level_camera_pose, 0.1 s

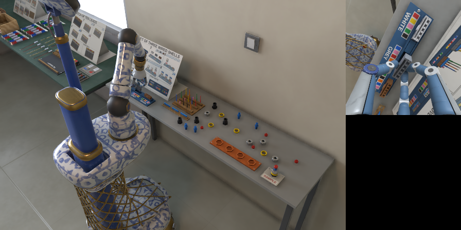R -277 1256 1738, -16 98 11, 70 3 72, 15, tips 0 -21 146, 9 9 143, -10 9 143. Base. Camera 2099, -3 66 75, 100 4 0
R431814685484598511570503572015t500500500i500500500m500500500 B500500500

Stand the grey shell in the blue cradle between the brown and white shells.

R431814685484598510570504572000t500511495i497493497m504493497
